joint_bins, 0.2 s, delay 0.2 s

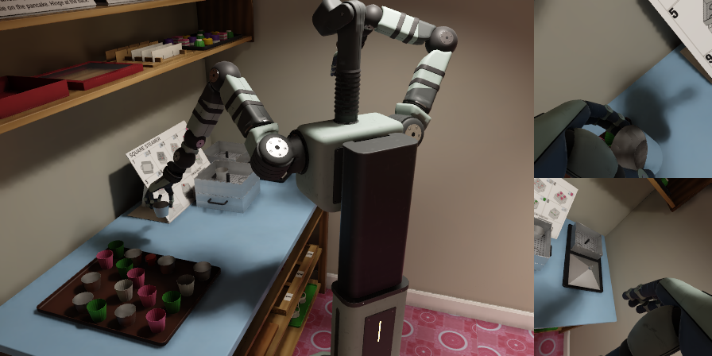R joints 170 39 64 107 83 -32 -27, 401 -203 517, -1 0 -100, 100 0 -1, 81, tips 13 -10 103, 18 89 104, 3 90 105, -11 90 102. L joints 131 5 -26 115 10 9 46, 443 460 149, 0 1 -100, -43 -90 -1, 49, tips 13 -9 104, 20 -70 105, 5 -70 105, -9 -33 56. Torso joints 776. Base. Camera -957 675 863, 84 -36 -42, -41 -91 -3

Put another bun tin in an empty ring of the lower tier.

128 128 128 128 128 128 128 255 128 128 128 128 128 128 128 128 128 128 128 128 131 113 141 125 126 125 123 149 128 128 128 128 128 128 128 128 128 128 128 128 128 128 128 128
